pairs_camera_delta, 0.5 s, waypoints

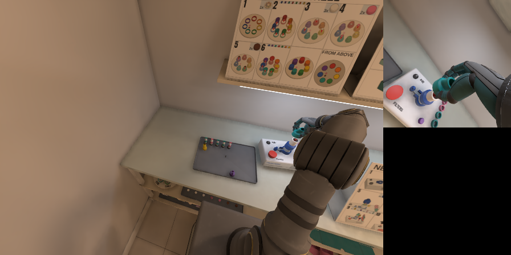R 495 24 654, 0 66 75, 8 -74 66, 29, tips 13 18 104, 21 60 105, 6 60 105. Base. Head 17 49. Camera 735, 0 -66 -75

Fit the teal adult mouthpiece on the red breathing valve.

position x=+20 y=+16 z=+16 rotation rx=+0.6 ry=-7.9 rz=-9.0 grip=-15 thumb thumb_x=+4 thumb_y=+36 thumb_z=-15 index index_x=-3 index_y=-19 index_z=-6 middle middle_x=-1 middle_y=-19 middle_z=-8 | base forward=+0 left=+0 turn_left=+0.0
